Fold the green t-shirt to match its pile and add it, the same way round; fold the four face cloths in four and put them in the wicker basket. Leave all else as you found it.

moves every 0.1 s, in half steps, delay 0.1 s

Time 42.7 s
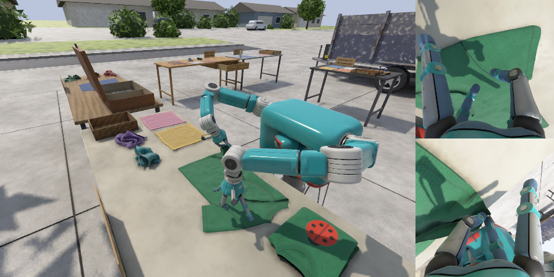C529 R524643491549580534566440546000t500495625i583500619m500507628r425500622e505581543 L521643383500600500423500436031t500522623i594500611m500478623r408500612e587576356

R485510490
R494504495501500498500
hold
hold
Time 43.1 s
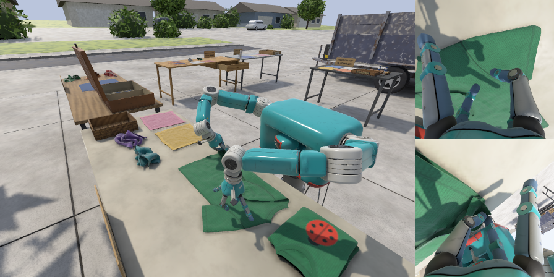C529 R520646489553577537563436544000t500495625i583500619m500507628r425500622e503584538 L521643383500600500423500436031t500522623i594500611m500478623r408500612e587576356

hold
R495500496501500498500
R488504493501500496500
R483506489504500493500
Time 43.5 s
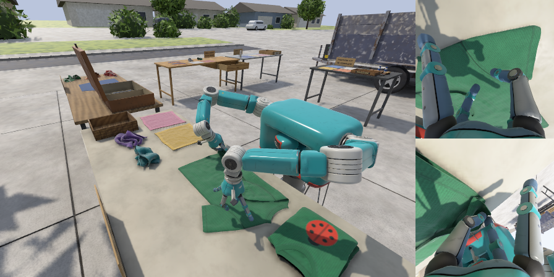C529 R520647489553576537563435543000t500495625i583500619m500507628r425500622e503585537 L521643383500600500423500436031t500522623i594500611m500478623r408500612e587576356

R482508487505500494500
R483508489505500494500
R486506491504500495500
R493500496503500497500
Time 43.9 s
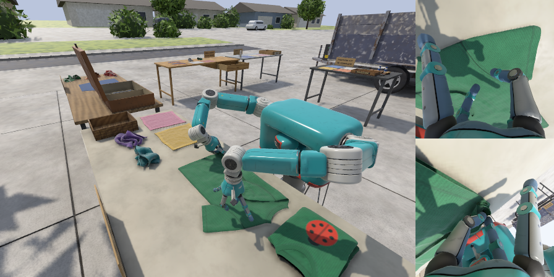C529 R516649486557572540559431541000t500495625i583500619m500507628r425500622e502588532 L521643383500600500423500436031t500522623i594500611m500478623r408500612e587576356

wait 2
R502498501
Rt500537464i502500498m500445440
Rt500528475i504500497m500454458r494500497
Rt500507491i507500495m500475480r488500494
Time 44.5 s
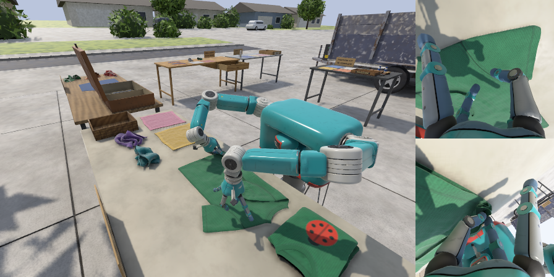C529 R515649486558571540558429540000t500495625i583500619m500507628r425500622e502589531 L521643383500600500423500436031t500522623i594500611m500478623r408500612e587576356

Rt500491497i513500490m500504495r483500489
Rt500490499m500512495r486500491
Rt500489500m500514495r489500492
Rt500494501i506500495m500512499
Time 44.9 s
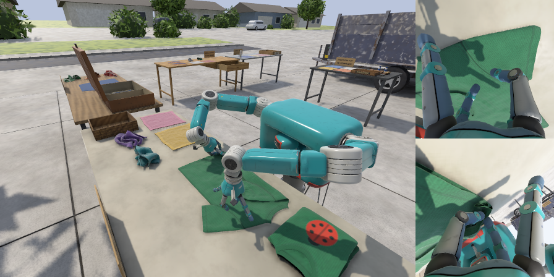C529 R515649486558571540558429540006t500488622i590500614m500507623r410500613e502589531 L521643383500600500423500436031t500522623i594500611m500478623r408500612e587576356

Rt500499500i506500495m500505501
Ri503500497m500501502
Ri502500498m500499501
hold
